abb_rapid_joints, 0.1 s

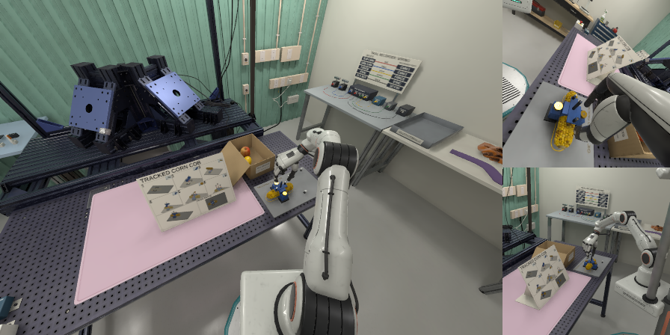R joints 16 56 64 -112 -104 83, 661 -46 114, -5 9 -99, -21 97 10, 36, tips 22 26 177, 21 103 178, 9 62 105, -14 57 94, -30 55 85. Torso joints 579. Base. Camera 24 154 848, 71 -2 -71, -3 -100 0
MoveAbsJ [16.3,56.2,64.1,-111.7,-104.0,83.3], vmax, fine, tool0;
g_MoveTo 35.8;
Set_thumb [21.5,25.5,177.2];
Set_index [21.5,102.9,178.3];
Set_middle [9.1,62.2,105.2];
Set_ring [-14.2,57.1,93.6];
Set_little [-30.4,55.1,84.8];
Set_torso [578.8];
Set_base [0.0,0.0,0.0];

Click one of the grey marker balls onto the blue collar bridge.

MoveAbsJ [19.3,55.9,64.4,-107.9,-104.9,87.8], vmax, fine, tool0;
g_MoveTo 25.7;
Set_thumb [21.5,32.1,177.2];
Set_index [21.5,98.8,178.3];
Set_middle [9.1,62.3,105.4];
Set_ring [-14.3,57.0,93.7];
Set_little [-30.8,55.9,83.9];
Set_base [0.1,0.1,0.0];
